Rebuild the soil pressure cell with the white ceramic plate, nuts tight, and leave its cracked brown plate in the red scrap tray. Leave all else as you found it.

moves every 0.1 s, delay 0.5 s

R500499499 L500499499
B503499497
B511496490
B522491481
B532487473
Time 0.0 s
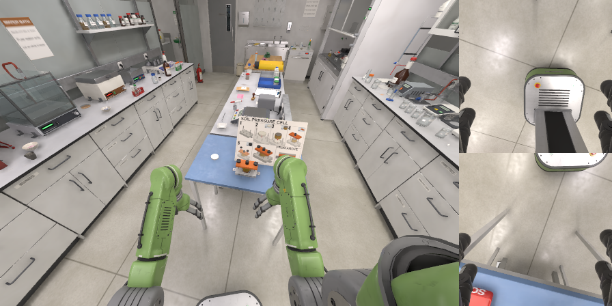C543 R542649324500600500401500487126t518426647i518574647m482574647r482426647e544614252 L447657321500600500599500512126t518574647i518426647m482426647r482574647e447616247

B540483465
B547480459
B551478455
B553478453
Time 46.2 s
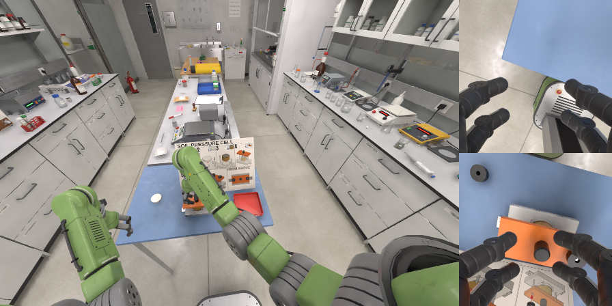C543 R451657346502600499401502488036t518474646i518526647m482526647r482474646e501610291 L385662304500600500590500544057t518537647i518464646m482464646r482536646e434618247

R501508499t500505500i500494500m500494500r500505500
R501506499t500511500i500488500m500489500r500511500
R501503499t500506499i500491498m500491498r500508498
Rt500521491i500469486m500469486r500530487
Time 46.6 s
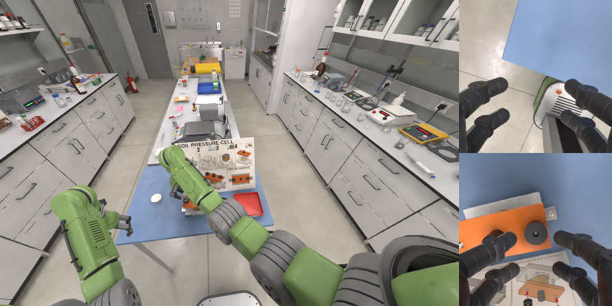C543 R444663349501600499400501508036t518474646i518526647m482526647r482474646e497609294 L385663304500600500590500544057t518537647i518464646m482464646r482536646e434618247

Rt500536478i500451465m500453466r500546467
Rt500544467i500444448m500452454r500548455
Rt500543468i500444449m500459461r500542461
R501499499501496500500t500543469m500459462r500542462
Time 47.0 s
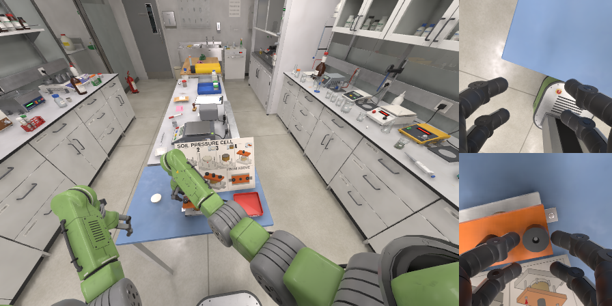C543 R444666349500600499400500508023t518481647i518520647m482519647r482481646e497610293 L385663304500600500590500544057t518537647i518464646m482464646r482536646e434618247

R499498500501489500500i500443448r500543461
R498498499500483500500m500458461
R498498499500481500500
R498498499500480500500
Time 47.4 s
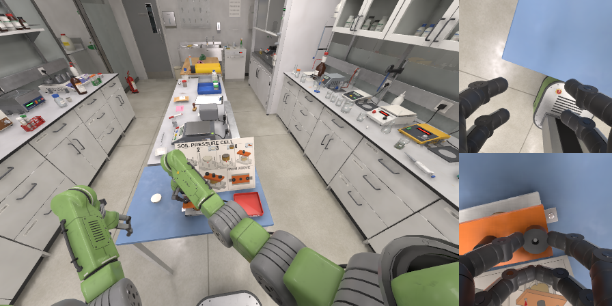C543 R444667349500600500400500508019t519484645i518518645m482504640r482495640e497611293 L385663304500600500590500544057t518537647i518464646m482464646r482536646e434618247

R498498498500479500500
R498498498500484500500
R500499498500492500500
hold
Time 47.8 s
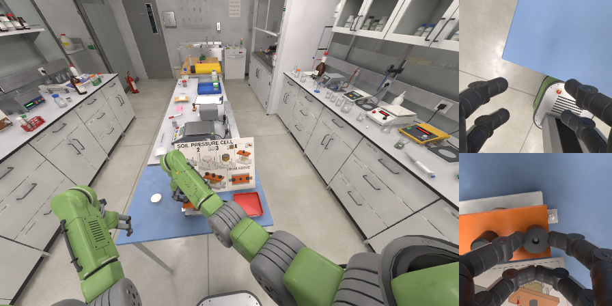C543 R443667349500600500401500487019t520484645i518518645m482504640r482495640e497610293 L385663304500600500590500544057t518537647i518464646m482464646r482536646e434618247

R501498499
hold
R499498498500487500500
R497498496500463500500
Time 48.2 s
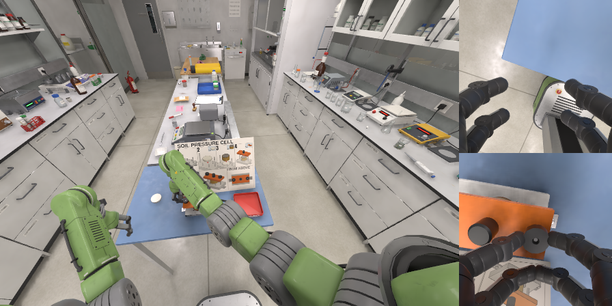C543 R442667349500600500406500466019t520484645i518518645m482504640r482495640e496609293 L385662304500600500590500544057t518537647i518464646m482464646r482536646e434618247

R495498494499447500500
R495498493500442500500
R497498492500441500500
R499498491500442500500
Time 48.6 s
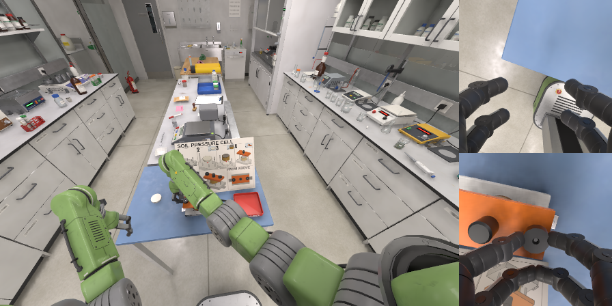C543 R442667349500600500407500463019t520484645i518518645m482504640r482495640e496609293 L385663304500600500590500544057t518537647i518464646m482464646r482536646e434618247

R500498491500442500500
R502498490500441500500
R504498491501441500500
R506498492501442500500
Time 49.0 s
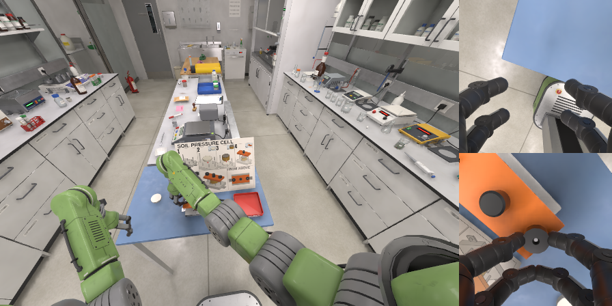C543 R440667346500600500459500409019t519484645i518518645m482504640r482495640e495607292 L385663304500600500590500544057t518537647i518464646m482464646r482536646e434618247

R507498493500442499500
R508498495500441499500e505494496
R509498496500441500500e506495496 Le500505501
R510498498500442500500
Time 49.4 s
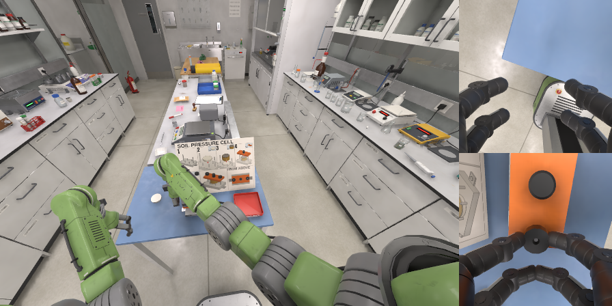C543 R440667342500600500554500416019t519484645i518518645m482504640r482495640e496608289 L385663304500600500590500544057t518537647i518464646m482464646r482536646e434618247

R508498499500454500500t499524488i501463480m500475484r500526484
R505498500500475500500t500501500i500499500m500499500r500501500
R501497499500504500500t500499500i500501500m500501500r500499500
R497497498500535500500t501499499
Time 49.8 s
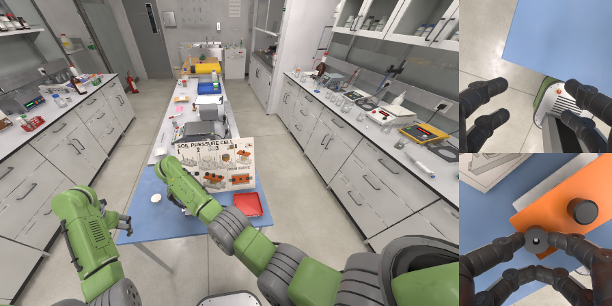C543 R442668340501600500597499477019t519484645i518518645m482504640r482495640e499608287 L385664304501600500590500544057t518537647i518464646m482464646r482536646e434620247

R494498499500553500500t500499499i500501499m500500499r500500499
R493499501500558500500t500499500i500502500m500501500r500499500
R493499503501559500500t500499500
R494499504501559500500i500501500
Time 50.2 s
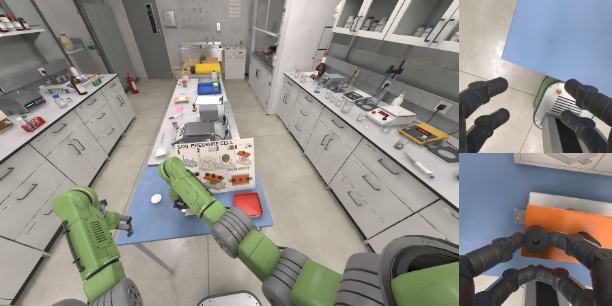C543 R444668340500600500596500529022t519482645i518520646m482506642r482494642e500608287 L385664304500600500590500544057t518537647i518464646m482464646r482536646e433621247

R496499505501559501500t500501500
R497499507501559501500t500500501m500509502r500492502
R499499508500559500500t500499501m500511503r500489503
R501499508500559500500m500510503r500490503
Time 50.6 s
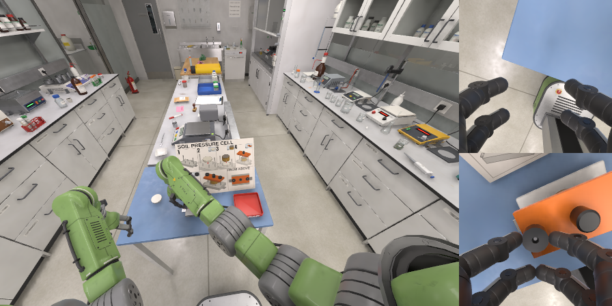C543 R441667341501600499589499454026t519480645i518522646m482507641r482492642e497608288 L385664304500600500590500544057t518537647i518464646m482464646r482536646e434621248

R503499507500559501500t500498501i500501501m500507503r500493503
R505499507500559501500m500505502r500496502
R507499506500559500500r500497501
R508499505501559500500m500503501r500498501
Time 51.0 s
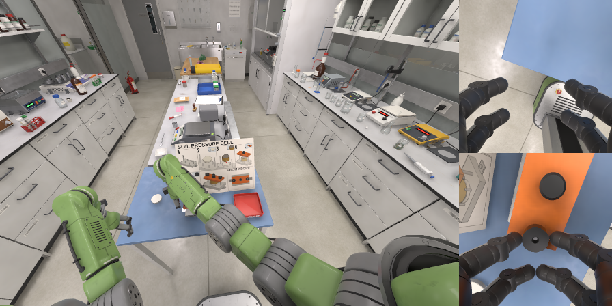C543 R439667344500600500521500402027t519479646i518522646m482511642r482488643e495608291 L385664304500600500590500544057t518537647i518464646m482464646r482536646e434621247

R509500503501559500500t499505500i500495500m500497501r500504501
R510501501500558500500
R508501500500545500500t500505500i500494500m500495500r500505500
R504500499500522500500t500501500i500499500m500498500r500502500
